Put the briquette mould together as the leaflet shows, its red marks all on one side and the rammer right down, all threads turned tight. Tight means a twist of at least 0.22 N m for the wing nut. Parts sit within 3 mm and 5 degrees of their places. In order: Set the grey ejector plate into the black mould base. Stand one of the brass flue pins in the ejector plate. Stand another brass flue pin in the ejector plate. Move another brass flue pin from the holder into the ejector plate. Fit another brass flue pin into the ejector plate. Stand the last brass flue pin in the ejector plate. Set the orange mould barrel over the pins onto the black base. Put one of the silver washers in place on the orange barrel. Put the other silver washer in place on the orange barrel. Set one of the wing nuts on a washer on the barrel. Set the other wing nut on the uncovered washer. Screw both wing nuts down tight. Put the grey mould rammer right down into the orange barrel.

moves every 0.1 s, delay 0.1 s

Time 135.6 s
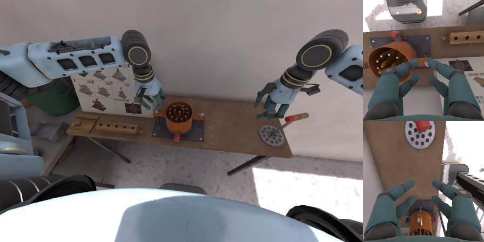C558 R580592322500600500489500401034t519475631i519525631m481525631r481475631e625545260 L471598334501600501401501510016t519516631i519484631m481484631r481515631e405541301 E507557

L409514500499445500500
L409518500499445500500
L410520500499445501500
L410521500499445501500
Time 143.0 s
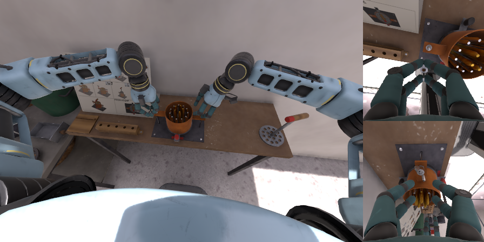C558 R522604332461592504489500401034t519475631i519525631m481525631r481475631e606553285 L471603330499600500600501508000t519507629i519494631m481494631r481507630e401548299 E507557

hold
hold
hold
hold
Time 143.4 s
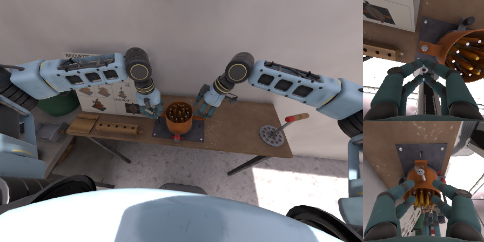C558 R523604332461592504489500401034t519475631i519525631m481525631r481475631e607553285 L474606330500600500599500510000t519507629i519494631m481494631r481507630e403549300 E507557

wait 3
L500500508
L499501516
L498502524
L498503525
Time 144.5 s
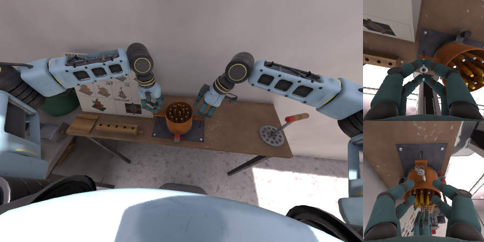C558 R522604332461592504489500401034t519475631i519525631m481525631r481475631e607553285 L473607339500600500600500510000t519507629i519494631m481494631r481507630e406549302 E507557

L500504500
L500505499
hold
L500502499
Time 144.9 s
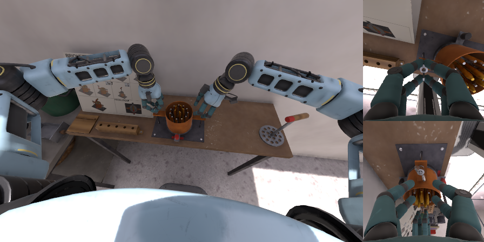C558 R523604332461592504489500401034t519475631i519525631m481525631r481475631e607553285 L473608339500600500600500510000t519507629i519494631m481494631r481507630e406550302 E507557

hold
hold
hold
L500502499
L500505499
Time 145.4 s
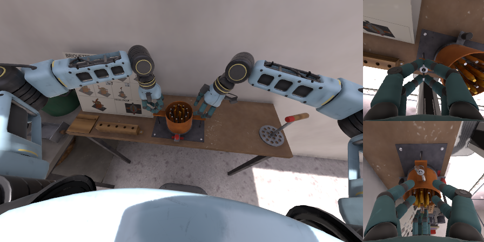C558 R523604332461592504489500401034t519475631i519525631m481525631r481475631e607553285 L473609339500600500600500510000t519507629i519494631m481494631r481507630e406550302 E507557

L500506499
L500505499500504500500
L500503499500524500500
L500502499500548500500e502500502
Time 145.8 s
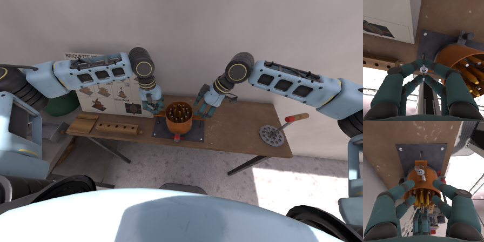C558 R523604332461592504489500401034t519475631i519525631m481525631r481475631e607553285 L473611339500600500600500509000t519507629i519494631m481494631r481507630e406551302 E507557

L500500500500568500500
L500499500500577500500
L500499500500581500500e500499501
L500499500500581499500
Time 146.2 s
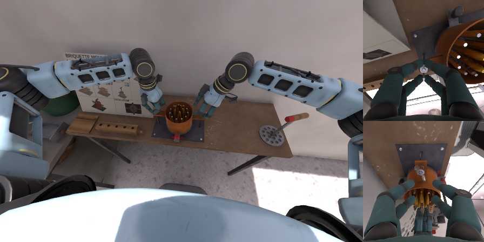C558 R522604332461592504489500401034t519475631i519525631m481525631r481475631e606553285 L473611339500600500587500451000t519507629i519494630m481494631r481507630e406551303 E507557

L499499500500582499500
L499499500500578499500t500481489i500532476m500533475r500468476e500499501
L499499500500557500500t500493497i500512494m500512494r500488494
L499499500500533499500t500501500i500499500m500499500r500501500
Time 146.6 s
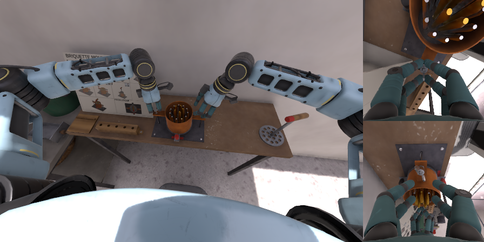C558 R522604332461592504489500401034t519475631i519525631m481525631r481475631e606553286 L473611339500600500518500402000t519507630i519494630m481494631r481507630e406551303 E507557

L500498499500513497500t500503500i500497500m500497500r500503500
R499500499 L501497498500504492500t500504500i500495500m500495500r500504500
R498504499 L505496497498501484500t500517500i500482499m500480499r500515499
R497509499 L508494495497500477500t500516501i500483500m500483500r500517499
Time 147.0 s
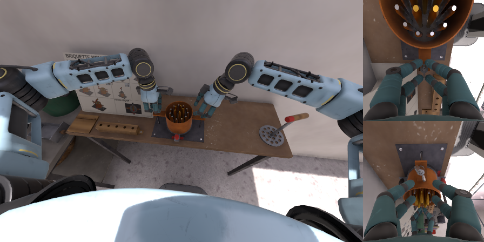C558 R522604332461592504489500401034t519475631i519525631m481525631r481475631e606553285 L473611339505600500489500401006t519511630i519490631m481491631r481512631e404551301 E507557

R498512499 L509492494497500472500t500511501i500487500r500512500
R499512499 L509492495497500472500i500495500r500504500
R500509499 L506493496498500479500
L504496498
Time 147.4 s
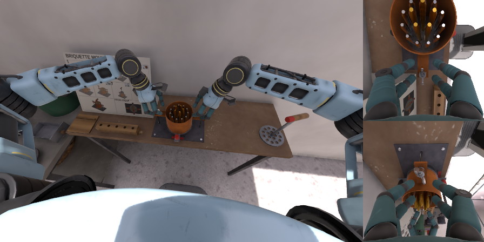C558 R522607332461592504489500401034t519475631i519525631m481525631r481475631e606554286 L477609338532595496489500401034t519525631i519475631m481475631r481526631e397555294 E507557

hold
hold
hold
hold
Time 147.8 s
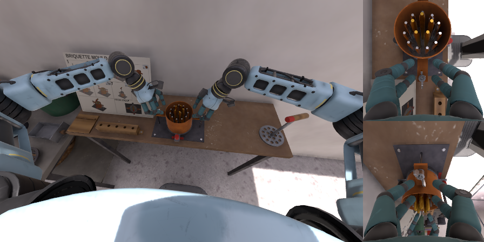C558 R522608332461592504489500401034t519475631i519525631m481525631r481475631e606555286 L478608338539592496489500401034t519525631i519475631m481475631r481525631e396555293 E507557

hold
hold
L500500498
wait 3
R510499499 L509500494
R519499498 L515500489
R524499491 L516500481
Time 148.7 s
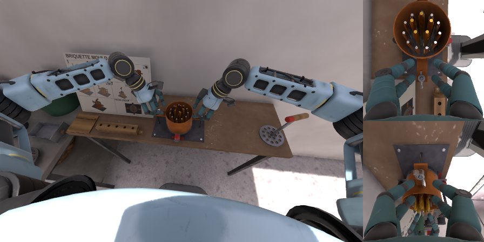C558 R522608332461592504489500401034t519475631i519525631m481525631r481475631e607555285 L478608337539592496489500401034t519525631i519475631m481475631r481525631e396555293 E507557

R521499481 L510499475e497498497
R511499473 L498499473e489495489
R500500469 L487499474m500502500
R488500472500500500500 L478499482
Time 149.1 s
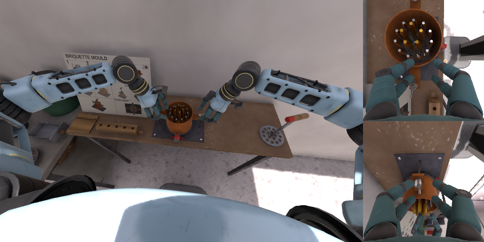C558 R529608328461592504489500401036t519473632i519525631m481525631r481475631e612555280 L481609331539592496489500401034t519525631i519475631m481472631r481525631e395555292 E507557

R478500479 L473499491m500505499
R472500491t500503499e484497516 L473500504m500506499
R470500503 L476501515m500506499
R475500516t499503499 L484501524m500504500
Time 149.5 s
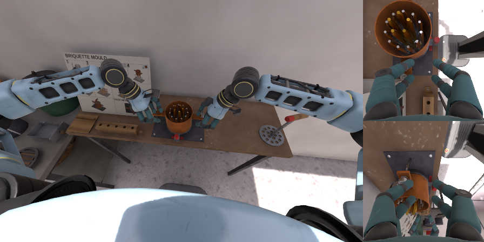C558 R524608321461592505489500401035t519474631i519525631m481525631r481475631e611555281 L474608328539592496489501401034t519525631i519475631m481474631r481525631e389553287 E507557

R483500525 L495501527
R496500529 L508500526m500498501
R509500527t500498501 L519500521m500495501
R521500520t500496501 L526500511m500493501
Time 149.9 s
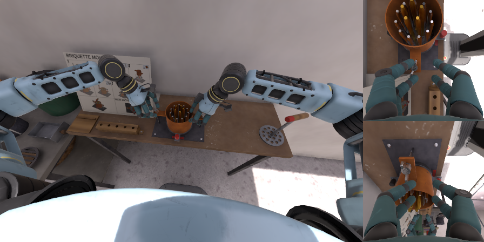C558 R518608328461592504489500401030t518479630i519525631m481525631r481475631e606555287 L472608335539592495489500401034t519525631i519475631m481482630r481525631e392554289 E507557

R528500511 L529500500m500491502
R530500498t500495501 L527499488m500491502
R528500486t500496501 L521499478m500493501
R519500475t500497501 L510499472m500496501
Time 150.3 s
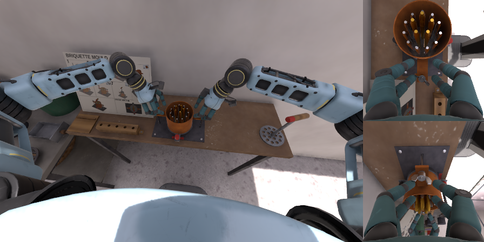C558 R525608332461592504489500401033t518476631i519525631m481525631r481475631e608555284 L479609337538592495489500401034t519525631i519475631m481475631r481525631e397555294 E507557

R508500469 L499499470m500499500
R494500470t501502500 L487500474m500503500
R482500474e499496502 L478500481m500506499
R474500485t501505499e487497513 L472500493m500507499
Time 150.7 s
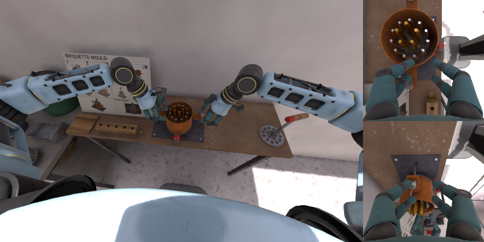C558 R528608325461592505489501401039t518470632i519525631m481525631r481475631e613555279 L480609329539592496489501401034t519525631i519475631m481468632r481525631e393555291 E507557

R470500496 L471500504m500508499
R472500509t500506499 L476500515m500508498
R478500520t499504499 L483501523m500505499
R490499527t499502500 L495501527
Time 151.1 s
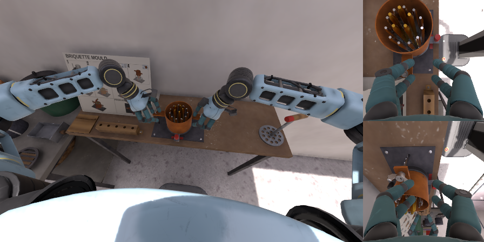C558 R520609322461592504489500401034t520475631i519525631m481525631r481475631e609555284 L472609329539592496489500401034t519525631i519475631m481476631r481525631e389554286 E507557

R502500529t499499500 L508501527
R515500525t499497501 L519500520m500496501
R524500517t499495501 L526500512m500494501e518499521
R530500505 L529499499m500492502
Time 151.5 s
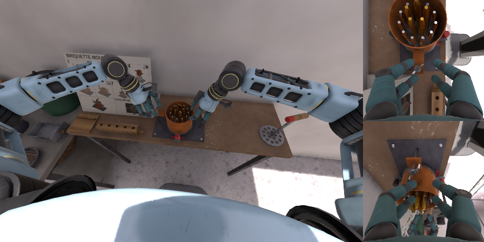C558 R519609331461592504489500401029t518480630i519525631m481525631r481475631e605555287 L473609337539592495489500401034t519525631i519475631m481482629r481525631e393555290 E507557

R530500493t500495501 L528499489m500491502
R524500480t501496501e520498481 L521499478m500493502
R515500472e517496483 L511499472m500496501
R501500469t501500500 L498499470
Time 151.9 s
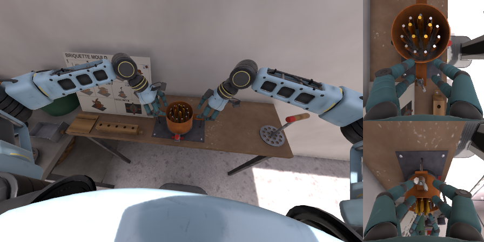C558 R528609330461592505489500401036t518473632i519525631m481525631r481475631e611556281 L481609335538592496489500401034t519525631i519475631m481472631r481525631e397554294 E507557

R489500471t501502499 L486500473m500503499
R477500479t501503499 L477500482m500506499
R471500489t500504499 L472500493m500507499
R470500502t500505499 L472500505m500507499
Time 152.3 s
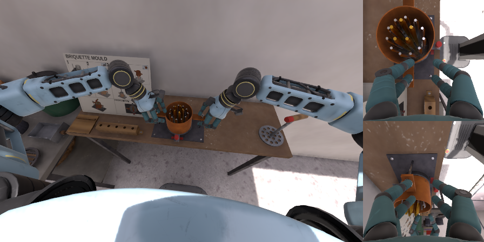C558 R526609322461592505489501401038t519471632i519525631m481525631r481475631e612555279 L478609328539592496489501401034t519525631i519475631m481469632r481525631e392554289 E507557

R474500514t499505499 L475500515m500507499
R483499523t499503500 L484500523m500505499
R495500529 L495501528
R508500527 L508501526m500499500
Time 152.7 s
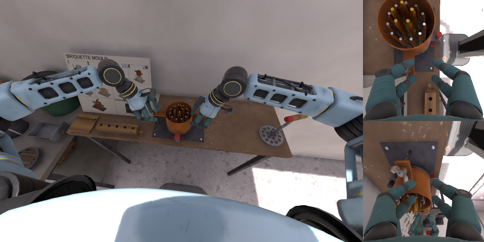C558 R518609325461592504489500401031t519478630i519525631m481525631r481475631e607556286 L471609331539592496489500401034t519525631i519475631m481479630r481525631e389554286 E507557

R520500522t500497501 L519500521m500496501
R527500511t500495501 L526500511m500493502
R531501500e518497485 L530499500m500492502
R528501487t500495501 L527499488m500490502e509500510
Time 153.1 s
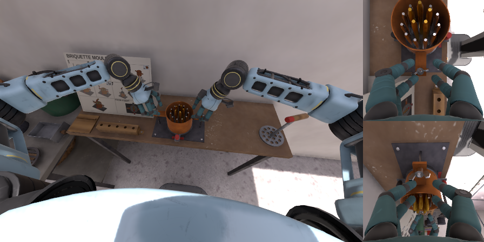C558 R522609332461592504489500401031t518478631i519525631m481525631r481475631e607557286 L475610338539592495489499401034t519525631i519475631m481482629r481525631e395555292 E507557

R521500477t500496501 L522499478e502499503
R508499470 L510499472m500495501e495499495
R496499469t500501500 L499499470e488497488
R483499474t500503499 L486500474m500503500e485498483
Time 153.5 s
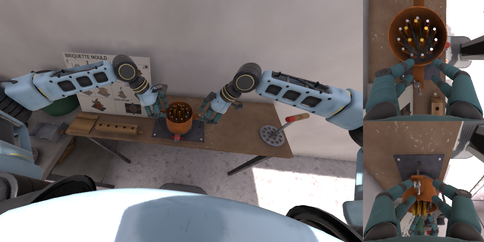C558 R529609326461592505489500401039t518470632i519525631m481525631r481475631e613555278 L481609332538592496489500401034t519525631i519475631m481468632r481525631e395554292 E507557

R474500483t500505499 L477500482m500506499
R470500496 L472500493m500508499
R471500508t500506499 L471500504m500508499
R478500519 L476501515m500508499
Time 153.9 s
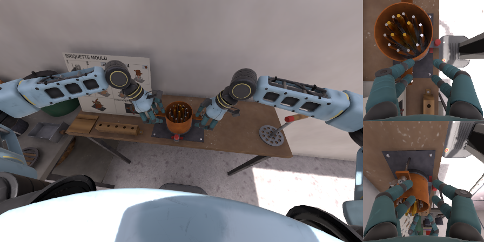C558 R523609321461592505489500401036t519473631i519525631m481525631r481475631e611555281 L476609327539592496489501401034t519525631i519475631m481469632r481525631e390554288 E507557

R488500526 L483501523m500506499
R502500527 L496501527
R512499523t500504500i500495500m500495500r500505500 L507499524t500495500i500504500m500505500r500496500
R513492513t500503501 L510491515
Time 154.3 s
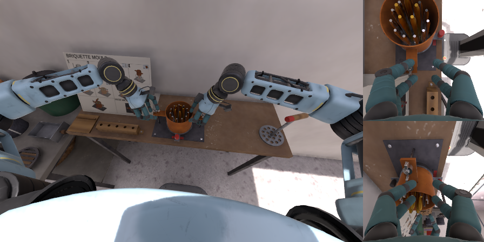C558 R518609328461592504489500401030t519479630i519525631m481525631r481475631e606556287 L471609333539592496489500401034t519525631i519475631m481481630r481525631e391554287 E507557

R509485505499504499500t500503501i500495500m500495500r500505500 L508484506502503501500t500495500i500504500
R507486500492521494500t500501501i500495500m500495500r500505500 L505485501508517506500t500495500i500504501m500499502r500496501
R508493499484542488500i500495500m500495500r500505500e487483511 L503493500514535513500t500496500i500504500r500496500
R510501500480559483500t500506498i500490497m500491497r500510497e480482515 L502501503517549518500t500497500i500505500m500499501r500496500
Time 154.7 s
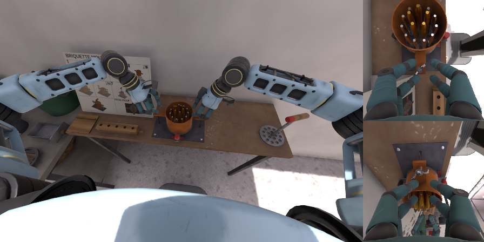C558 R521606331463593504484498401021t518483631i519520631m481520631r481481631e605554286 L473606337537593496485502401024t519519631i519479631m481485630r481521631e393553290 E507557

R512505503481569480500t500501500i500498500m500498500r500502500e475481517 L502505505516557521500t500497499i500504499m500503499r500496499
R513507503485572478500e471483518 L503507505513560522500t500493498i500511497m500511496r500489497e530491529
R513506503489570479500t500497501e472485516 L503506505510558522500t500499500i500501500m500499500r500498500
R509504501494552484500 L503503503506542517500t500502501m500497501
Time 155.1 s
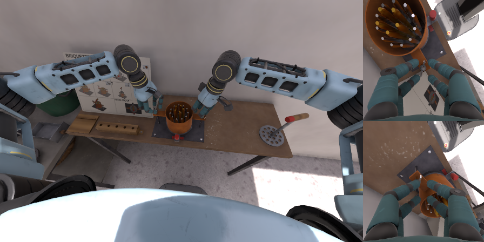C558 R525607332485599502424490435013t518486631i519515630m481515630r481486630e599549291 L473607338515599497433508426014t519515630i519485630m481487630r481516630e400552298 E507557

R506501500497531491500t500499500 L501501501504524510500
R502500499499513496500
hold
L500500499500501500500
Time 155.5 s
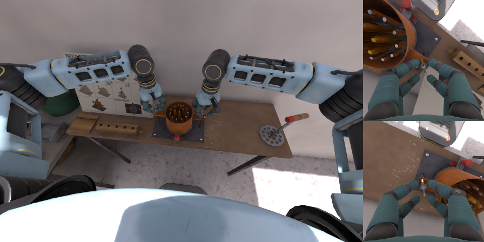C558 R528609333499600500403499476016t518484631i519516631m481516631r481484631e594546294 L473609339500600500410500456016t519516631i519485631m481485631r481515631e406550302 E507557

hold
R501500499 L501500499
hold
L501499498500492500500
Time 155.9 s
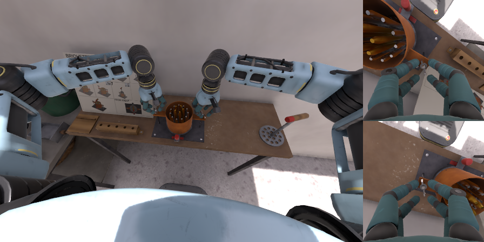C558 R528609333500600500403500477016t518484631i519516631m481516631r481484631e594546294 L473609339500600500410500457016t519516631i519484631m481484631r481515631e406550302 E507557

L501499498500479500500
L501503498500473500500t500495500i500504500m500505500r500496500
L500510498500479500500
R500503499500496500500t500505500i500495500m500496500r500505500 L500512499t500494500i500505500m500505500
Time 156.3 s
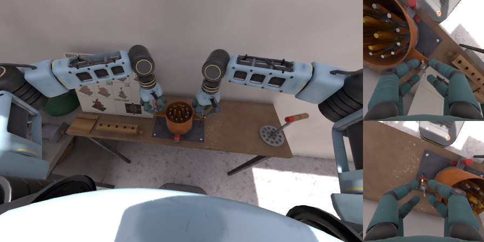C558 R528609333500600500403500476016t518484631i519516631m481516631r481484631e594546294 L473609339500600500418500443015t519516631i519485631m481485631r481515631e406550302 E507557

R500510499500489500500 L500510499t500494500i500505500m500505500r500496500
R500513498500486500500i500495500m500495500r500505500 L500505499500511500500t500494500i500504500m500505500r500496500
Rt500505500i500495500m500495500r500505500 L501501499500532500500t500494500i500505500m500505500r500496500
R501505498500507500500t500505500i500495500m500495500r500505500 L501500499500553500500t500500499i500505500m500505500r500496500e501499501
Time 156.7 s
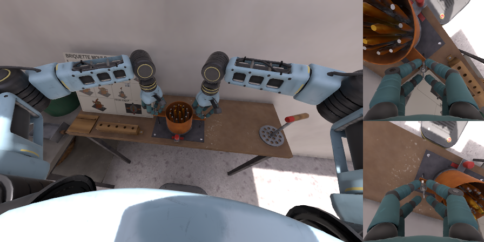C558 R528611333500600500405500469007t518488631i519512631m481512631r481489631e594547294 L473612339500600500422500437002t519509632i519490631m481491631r481510631e406552302 E507557

R501502499500534500500t500505500i500495500m500495500r500505500 L501500499500565500500t500494497i500511496m500509496r500490496
R500500499500558500500t500499500i500495500m500498500r500505500e498499501 L501500499500570500500t500482489i500527483m500525484r500473483
R500500499500573500500t500511495i500484492m500483492r500516492 L500500499500572500500t500472481i500538469m500536470r500461469
R500500499500579500500t500522487i500469478m500468478r500530479 L501499499501573500500t500471479i500540465m500538467r500459465
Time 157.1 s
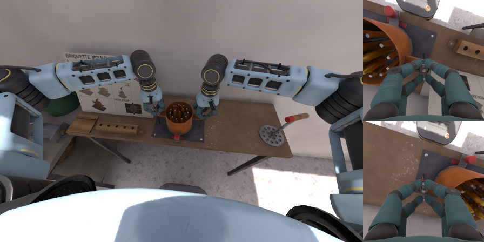C558 R528612333500600500400500492001t518491632i519508632m481510632r481492632e594548294 L473612339500600500400500493000t519507631i519492631m481495631r481509631e406552303 E507557

R501500499500581501500t500531478i500461465m500458463r500539465e498498501 L501499499501573500500i500539466e501497502
R501500499500581501500i500462467m500459465r500538467 L501499499501573500500t500472481r500460466
R501499499500581501500t500529480 L501499499500573500500
R501499499500581501500t500528481e498498501 L502499499500572500500
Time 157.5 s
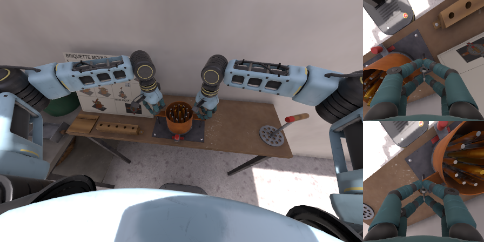C558 R528612333500600500429500571000t518493630i519506630m481508631r481495630e594547294 L473612339500600500425500566000t519506630i519493631m481495630r481508630e406551302 E507557

R501499499500581500500 L502498499500572500500
R501499499500581500500 L502498499500573500500
R502499499500581500500e499496500 L502498499501573500500
R502499499500569501500 L502498499501562500500e502498502
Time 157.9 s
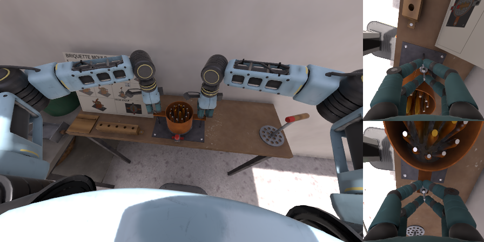C558 R528612333500600500509500600000t518492630i519505630m481508631r481495630e594547294 L473612339500600500494500600000t519505630i519492631m481495630r481509630e406551302 E507557

R502499498500545501500 L502498498501541500500
R502499498500523501500 Lt499475483i500541465
Rt501529481i500464469r500536469
hold
